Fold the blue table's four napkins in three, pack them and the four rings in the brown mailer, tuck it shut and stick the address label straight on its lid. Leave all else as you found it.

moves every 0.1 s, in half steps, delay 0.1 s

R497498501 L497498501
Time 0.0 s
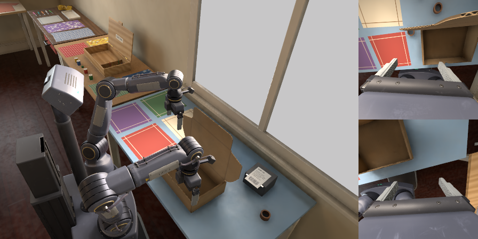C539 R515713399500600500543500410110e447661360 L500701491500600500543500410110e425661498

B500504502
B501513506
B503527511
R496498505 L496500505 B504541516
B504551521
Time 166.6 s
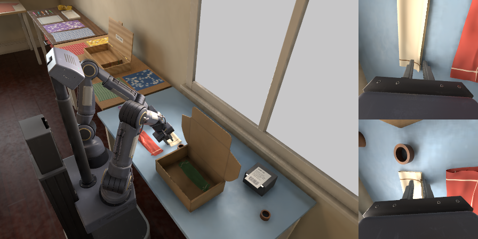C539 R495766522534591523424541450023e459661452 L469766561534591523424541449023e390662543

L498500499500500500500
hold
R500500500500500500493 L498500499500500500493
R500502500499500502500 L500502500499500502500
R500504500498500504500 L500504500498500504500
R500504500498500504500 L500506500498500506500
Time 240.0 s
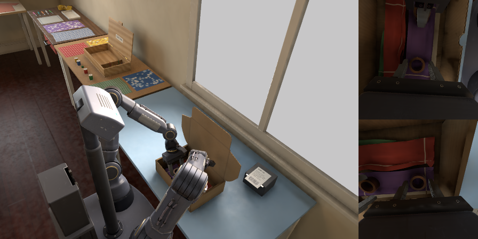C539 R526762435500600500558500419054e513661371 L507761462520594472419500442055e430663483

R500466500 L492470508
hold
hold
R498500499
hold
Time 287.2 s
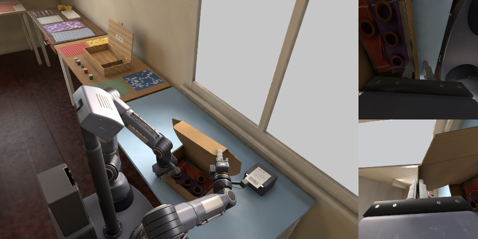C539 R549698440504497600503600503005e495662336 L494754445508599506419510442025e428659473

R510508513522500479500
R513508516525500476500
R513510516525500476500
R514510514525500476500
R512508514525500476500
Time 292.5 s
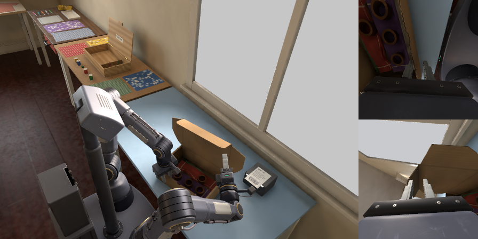C539 R555702435501483599520597516026e504660347 L494754445508599506419510442025e428659473

R502500486500494485500
R503504477499492478500 L499498502497500501500
R503506473498490473500
R504506469498490469500 L499498502499500502500
R505506467497490466500 L500500500499500502500
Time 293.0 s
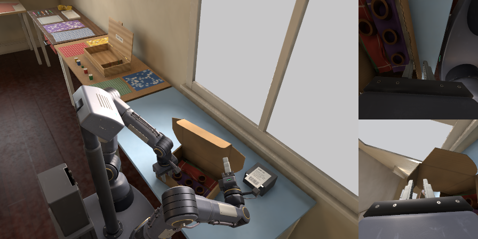C539 R556703430491485598538591517026e507660350 L494754445507600505419509442025e428659474

R506506466498488462500
R508506466498488462500 L500498500498500504500
R508508466497488462500 L499498502
R509508469496488464500 L499498502497500503500
R508508471497488466500 L499498502
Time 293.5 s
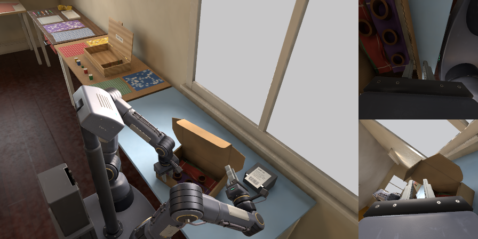C539 R559705421477493597563575521026e511661353 L495754445505600504419506442025e429659474

R509508473499488467500
R510508476499488467500 L500500500499500502500
R513508479497488466500
R517508481498488464500 L499500502499500502500
R517510481498488462500 L499498502499500502500
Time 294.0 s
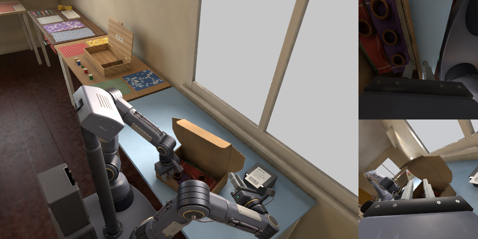C539 R562707416467502594579556526026e516662356 L495754445504600503419504442025e430659474

R518510484498488462500
R520510484497488462500 L500498500497500501500
R520510484497488462500 L500500500497500501500
R520512484498488462500 L500500500498500504500
R519512486498490464500e517508516
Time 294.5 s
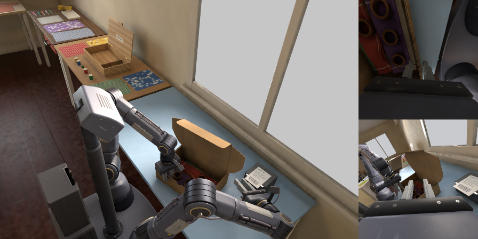C539 R568710411460516590590527535026e521664359 L495754446502600501419502442025e431660475

R520510489496490468500 L499498502499500502500
R516506492496492472500
R515506491499492476500
R509504493500494480500
R507504494500496485500 L498500499499500502500
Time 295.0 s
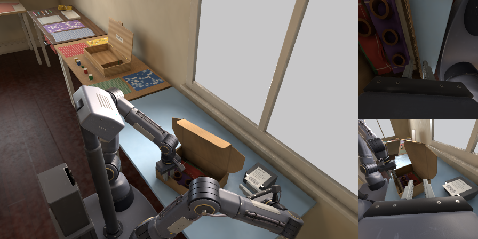C539 R573713408458528586591505542026e524666362 L496754446500600501419501442025e432660475

R503502497499498491500
hold
R497498501
hold
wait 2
L497500501499500497495
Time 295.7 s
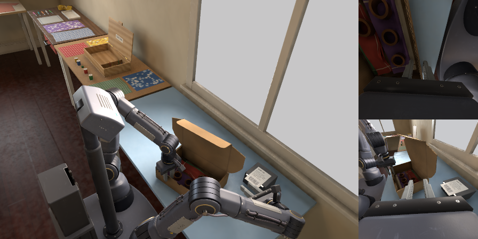C539 R574713408459531586590500543026e525666362 L496754446500600500419500442025e432660475

hold
L497498501500500500500
hold
L498500499500500500495
hold
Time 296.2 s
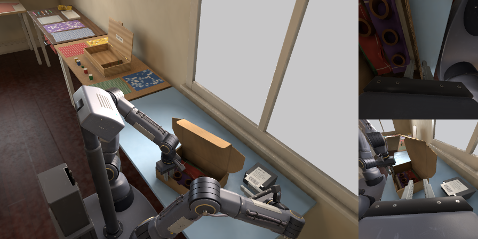C539 R574713408459531586590500543026e525666362 L496754446500600500419500442015e432660475

L497500501500500500495
L497498501
L498498499500500500497
L498498499
hold
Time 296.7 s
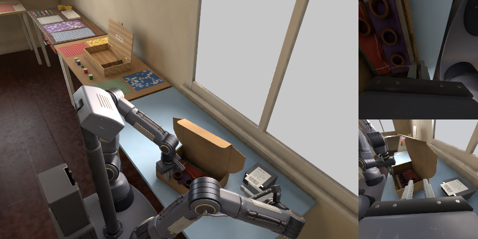C539 R574713408459531586590500543026e525666362 L496754446500600500419500441008e432660475

hold
L497498501500500500497
hold
L496500505
L493500506
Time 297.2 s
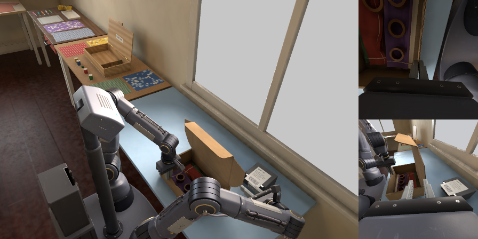C539 R574713408459531586590500543026e525666362 L495754446500600500419500441003e432660475

L492498510500500500497
L492498510
L492498510
L492500508500500500505
L492498508
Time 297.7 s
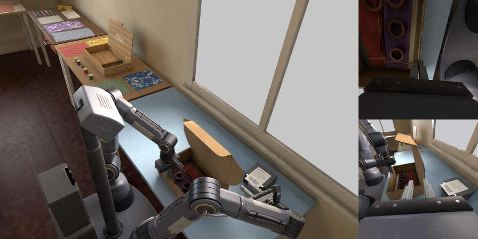C539 R574713408459531586590500543026e525666362 L494754448500600500419500442003e430660475

hold
L497500503
L497500501
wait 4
L497498501
L497498503
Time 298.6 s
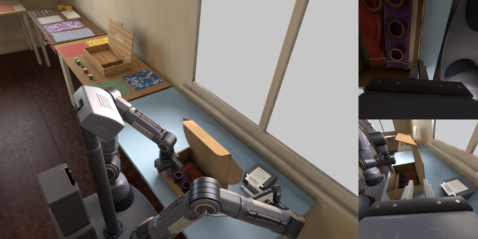C539 R574713408459531586590500543026e525666362 L493754449500600500419500442003e429660475

L493498506
L492500508
L492500510
L491498511
L489498511
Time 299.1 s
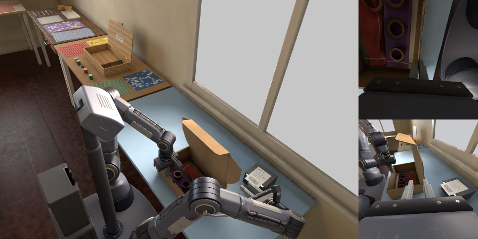C539 R574713408459531586590500543026e525666362 L492754451500600500419500442003e427660476

L489498511
L492498508
L495498507
hold
L497500501
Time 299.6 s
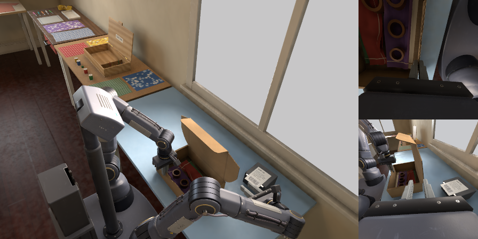C539 R574713408459531586590500543026e525666362 L491754453499600500419500442003e425660476

hold
hold
hold
L498498499501500498521
hold
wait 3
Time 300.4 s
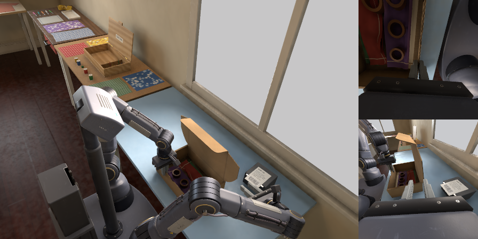C539 R574713408459531586590500543026e525666362 L491754453500600500419500442011e425660476

L497500501
L497498501
L497492501
L497482501498500499500
L498452504494500498500
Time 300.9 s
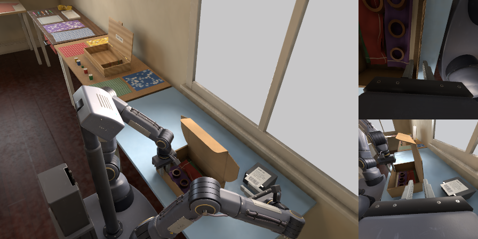C539 R574713408459531586590500543026e525666362 L491753453500600500419500442024e424660475

L498424510490500494500
L497416523487500490500
L496426540487500490500
L497434564485500489500
L496440581485500489500
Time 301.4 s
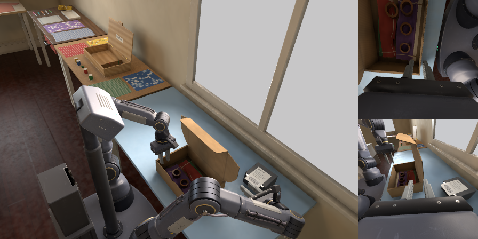C539 R574713408459531586590500543026e525666362 L490735459507599491419500442024e411660473

L494446591485500489500
L495448595485500489500
L495452594485500489500
L498454588485500489500
L498454582487500490500
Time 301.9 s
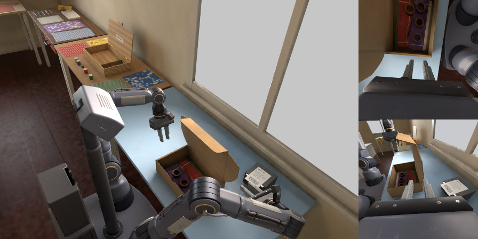C539 R574713408459531586590500543026e525666362 L490722482517596477419500442024e405660471

L501452581487500490500
L501452576487500490500
L501452576487500490500
L500456572487500490500
L502462564489500491500
